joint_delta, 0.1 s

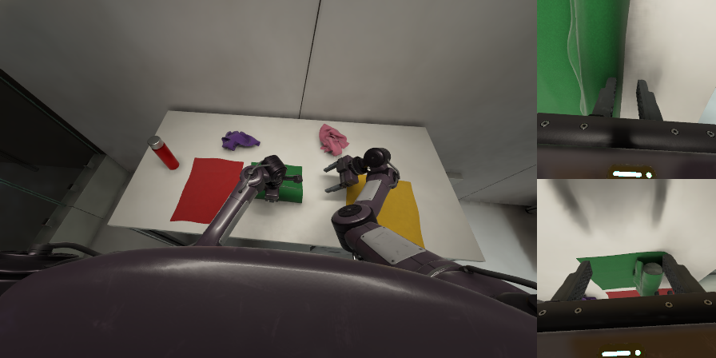R joints 36 -11 62 55 -72 -103 -61, 528 -210 960, 0 57 -82, -100 0 0, 90. L joints 8 -5 -23 85 -30 -94 -37, 439 18 946, 0 0 -100, -100 0 0, 26. Torso joints 946. Base. Head 5 60. Camera 122 5 1640, 50 4 -87, 9 -100 0

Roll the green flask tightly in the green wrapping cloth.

R500502498498501502500500 L519495506475501506494501 B500500500 E501500
